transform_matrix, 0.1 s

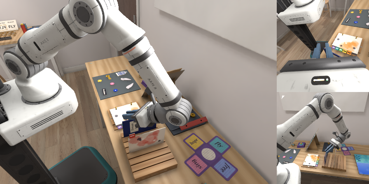R 259 -352 186, -27 83 -49, 96 23 -15, 16. Base. Camera -20 -723 669, 53 58 -62, 73 -69 -2
matrix: 0.010 0.962 -0.272 0.259 0.510 0.230 0.829 -0.352 0.860 -0.147 -0.488 0.186; gripper: 0.016
base: 0.000 0.000 0.000

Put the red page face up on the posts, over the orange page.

matrix: -0.159 0.898 -0.411 0.277 0.503 0.432 0.748 -0.378 0.849 -0.088 -0.520 0.189
